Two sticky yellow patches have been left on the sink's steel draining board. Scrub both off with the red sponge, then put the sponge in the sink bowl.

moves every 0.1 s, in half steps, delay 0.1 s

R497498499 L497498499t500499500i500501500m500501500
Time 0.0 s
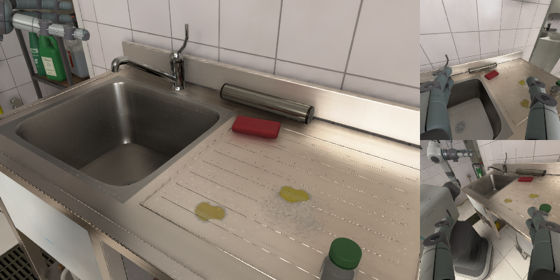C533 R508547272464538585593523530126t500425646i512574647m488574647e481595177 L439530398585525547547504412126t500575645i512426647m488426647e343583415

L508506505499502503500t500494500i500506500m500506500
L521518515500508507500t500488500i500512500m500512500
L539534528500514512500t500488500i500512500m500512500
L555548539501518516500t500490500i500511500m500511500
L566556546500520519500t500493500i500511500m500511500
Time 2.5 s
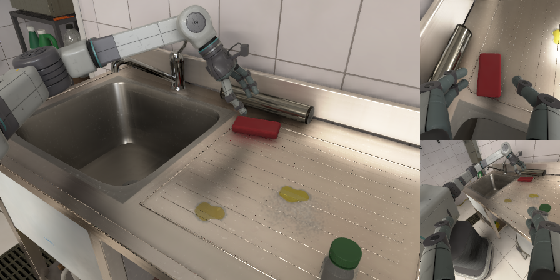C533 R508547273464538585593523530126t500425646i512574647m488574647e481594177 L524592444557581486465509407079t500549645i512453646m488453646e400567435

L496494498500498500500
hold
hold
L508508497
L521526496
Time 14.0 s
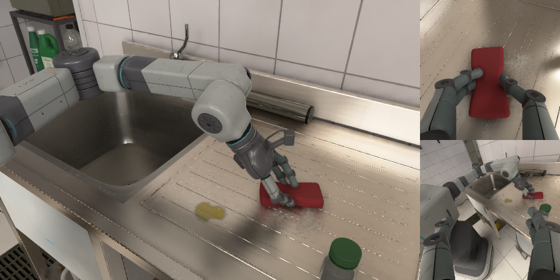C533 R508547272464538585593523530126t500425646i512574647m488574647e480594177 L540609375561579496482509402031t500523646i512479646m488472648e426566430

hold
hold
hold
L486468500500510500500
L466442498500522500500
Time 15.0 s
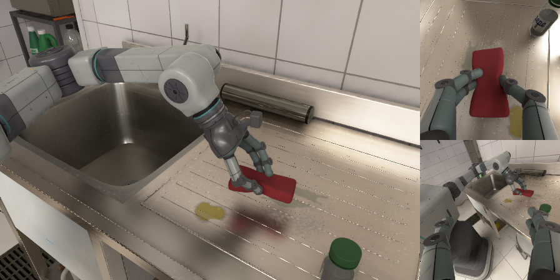C533 R508547272464537585593523530126t500425646i512574647m488574647e480594177 L517598372556580478452509413031t500523646i512479646m488472648e405566435

L394502486499534503500
L413514489501524502500
L438530492500514500500
L465546493
L483552496e490510499
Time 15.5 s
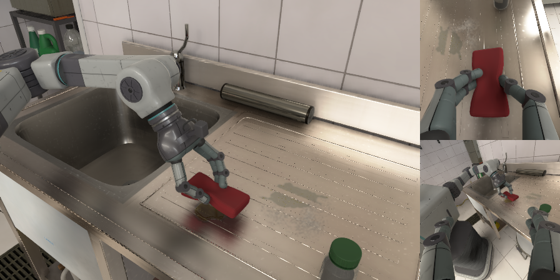C533 R508547272464538585593523530126t500425646i512574647m488574647e480594177 L497605370551580468437509423031t500523646i512479646m488472648e386568434

L494534499499502503500
hold
hold
hold
hold
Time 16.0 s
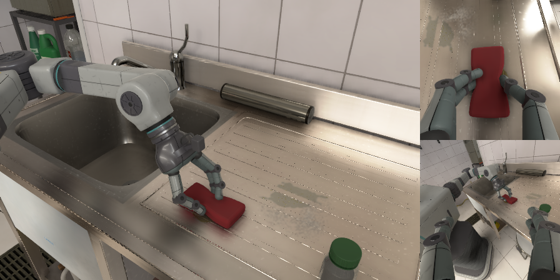C533 R508547273464538585593523530126t500425646i512574647m488574647e481595177 L497609370550580468437509423031t500523646i512479646m488472648e385569434

L521498485
L536498475
L510498489
L470498516
L445496532
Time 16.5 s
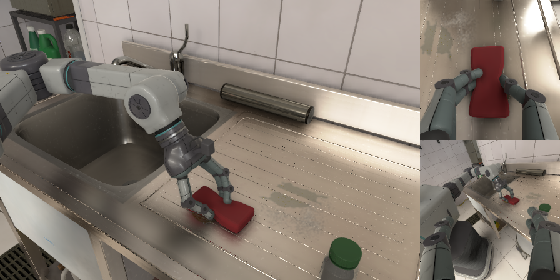C533 R509548272463537585593523530126t500425646i512574647m488574647e481595177 L499609369550581468437508423031t500523646i512479646m488472648e388569435

L446496531e438502492
L484498505e491506501
L527498476
L551502461
L547498466
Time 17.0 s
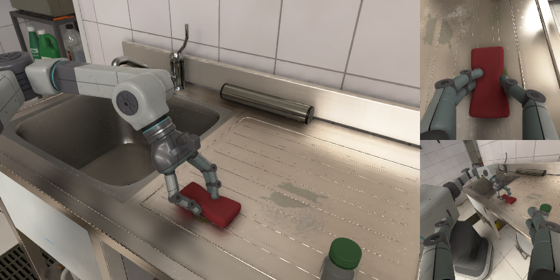C533 R508547273464538585593523530126t500425646i512574647m488574647e481595177 L498609368550581468436508423031t500523646i512479646m488472648e388569435

L508498490
L466496517
L443496533
L448498530
L489500505
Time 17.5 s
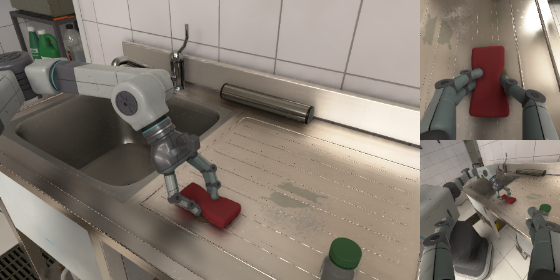C533 R508547273464538585593522530126t500425646i512574647m488574647e481595177 L492609372550580468437509423031t500523646i512479646m488472648e380569433

L525496480
L530478476
L510462486
L488460481
L476474470
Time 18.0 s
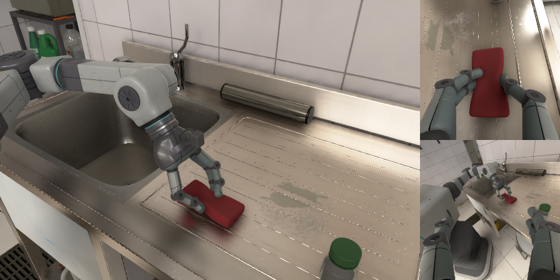C533 R508547273464538585593523530126t500425646i512574647m488574647e481595177 L496604367550581468437508423031t500523646i512479646m488472648e386568434

L481500474
L494520483
L518530479
L532528475
L507516493
